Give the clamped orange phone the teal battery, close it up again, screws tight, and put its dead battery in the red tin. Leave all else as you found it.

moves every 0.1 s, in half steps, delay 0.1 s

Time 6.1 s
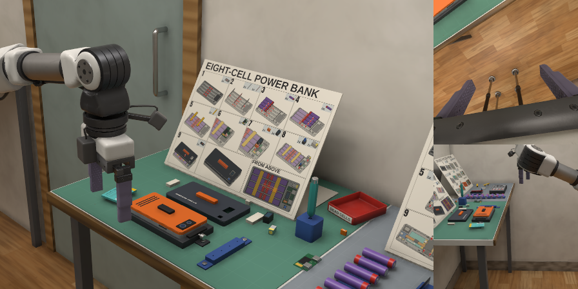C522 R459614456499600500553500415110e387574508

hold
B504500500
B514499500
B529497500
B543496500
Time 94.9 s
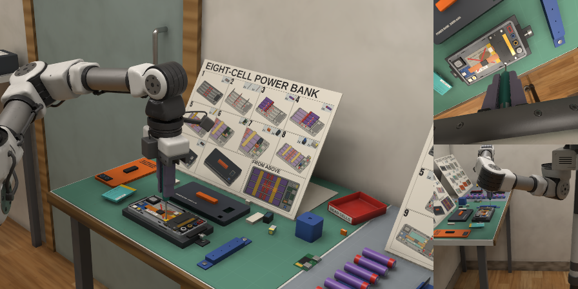C522 R479630499500600499545500411014e403590546

hold
hold
hold
R500506500
R500512500
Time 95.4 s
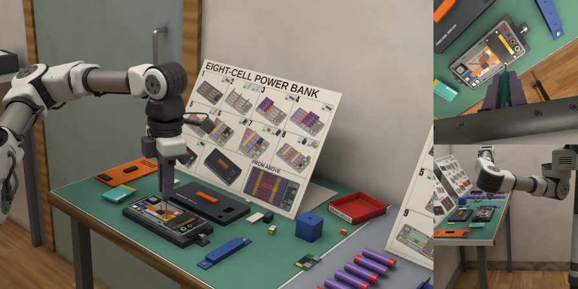C522 R479631500500600499539499408014e404591546

R500512500
R500510500500496500500
R500506500500476500500
R500504500500452500500
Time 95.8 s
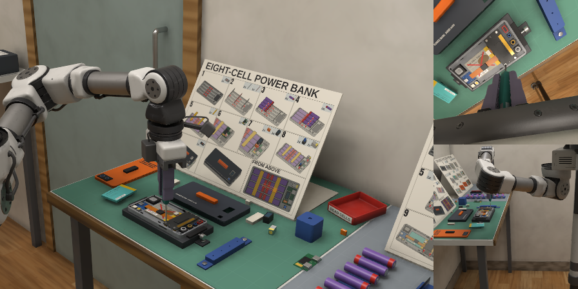C522 R479632500499600499540500408014e404592547

R500504500500418500500e484458489
R500504500500392500500
R500502500500378500500
R500502500500376500500e490470490
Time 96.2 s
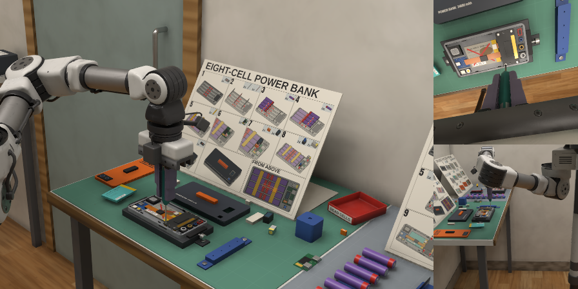C522 R479633500500600499580500440014e401585545

R500502500500374500500e496482492
R500502500500374500500e500498498
R500502500500376500500e500500500
R500502500500376500500e500500500
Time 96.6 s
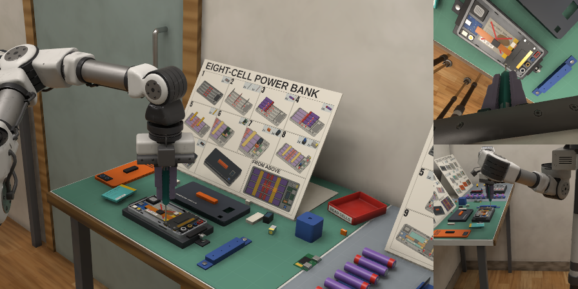C522 R479633499500600500597500523014e399580543

R500502500498376500500e498504502
R500502500498374500500e498496498
R500502500500374500500e500500500
R500502500500374500500e504508502
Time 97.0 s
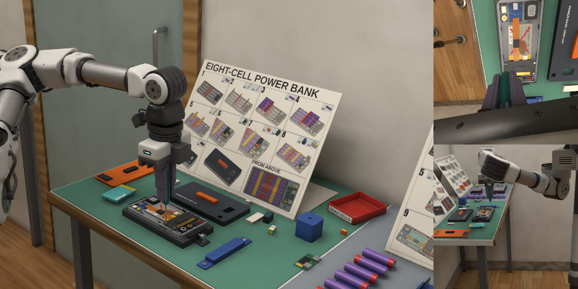C522 R479633500500600499545501589014e399580543

R500502500500376500500e502504502
R500502500498376500500e502504502
R500502500500376500500e498494498
R500502500500376500500e500502500
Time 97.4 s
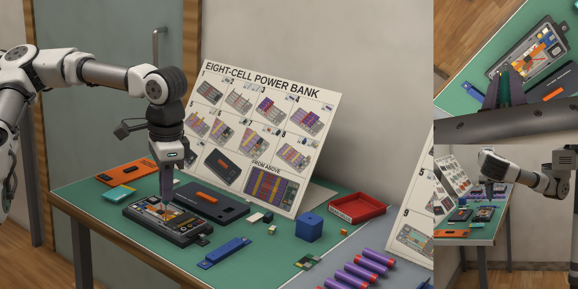C522 R479633500500600500460500592014e400580543

R500502500500376500500e500502500
R500502500498374500500e500500500
R500502500498374500500e500504502
R500502500500384500500e498494498
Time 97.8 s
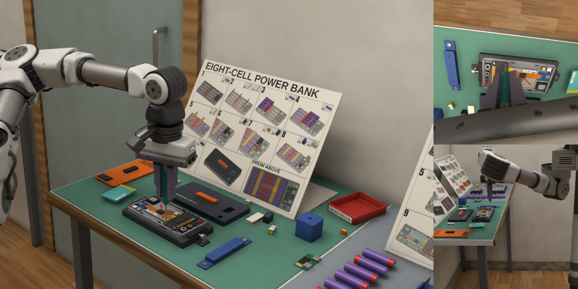C522 R479633500500600500404500529014e399580543

R500498498
R500494500500494500500
R500492500500556500500
R500492500498598500500
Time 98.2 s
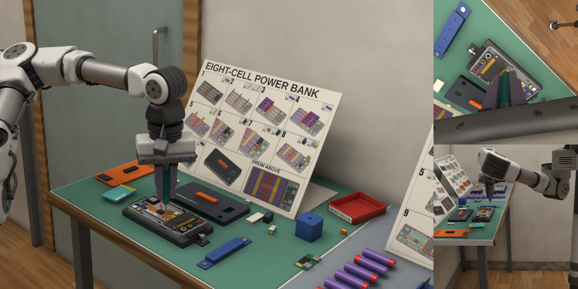C522 R479632500500600500402500481014e399579543

R500494500500620500500e515542515
R500498500500624500500
R500498500502624500500e512522506
R500500500500624500500e508518504
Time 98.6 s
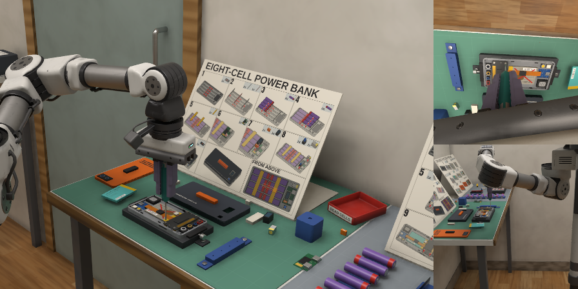C522 R479631500500600499416500554014e402587545

R500500500500626500500e500496498
R500500500500626500500e500500500
R500498500500624500500e502496498
R500498500500624500500e498498500
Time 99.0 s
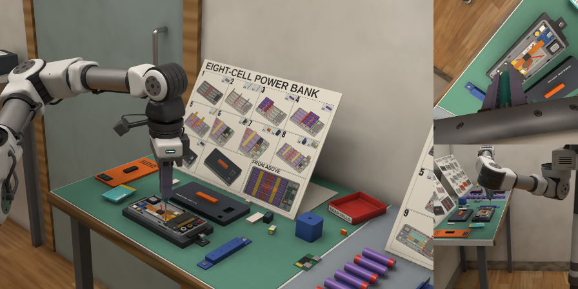C522 R479631500499600499487501599014e402588546

R500500500500624500500e502502500
R500500500500624500500e498498500
R500500500500626500500e502502500
R500500500500626500500e498494498
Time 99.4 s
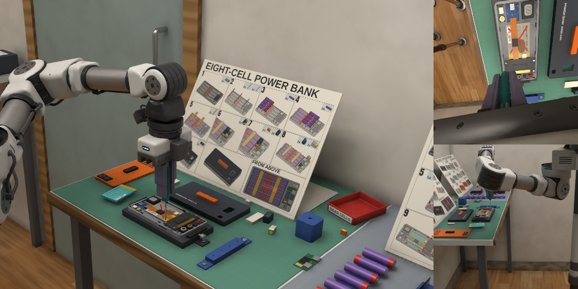C522 R479631500500600499567501574014e403589546

R500498500500624500500e500496498
R500498500500624500500e502500500
R500498500500624500500e502496498
R500500500500626500500e504504500
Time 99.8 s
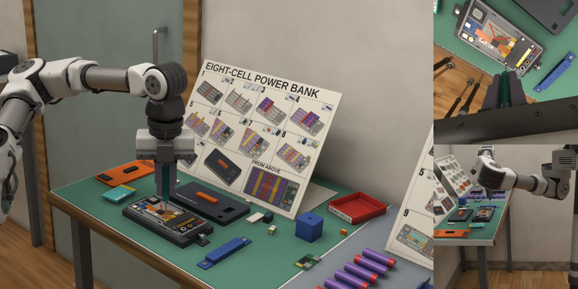C522 R479631500500600499600500496014e402588546

R500500500500626500500e502502500
R500500500500624500500e504510502
R500498500502624500500e502504502
R500500500500616500500e498492498
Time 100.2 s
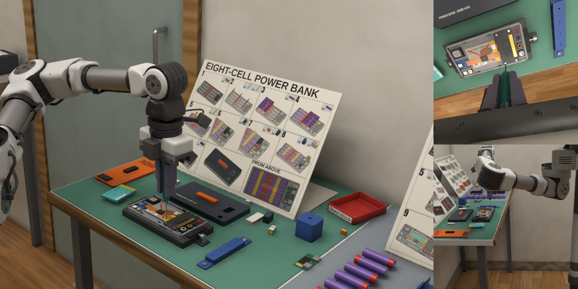C522 R479630500499600499561500421014e403589546

R500500500500576500500
R500500500500532500500
hold
hold
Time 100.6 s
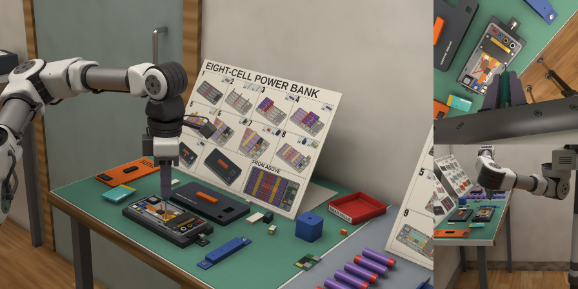C522 R479630500499600499510499400014e403589546

hold
R500506500500502500500
R500510500500504500500
R500512500
R500510500500496500500
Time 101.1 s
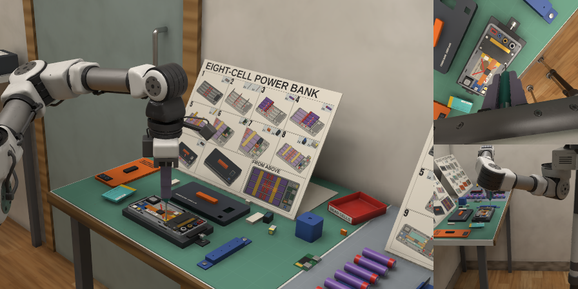C522 R479631500499600499508499400014e403589546

R500506500500476500500e494486496
R500504500500452500500
R500504500500420500500
R500504500500394500500
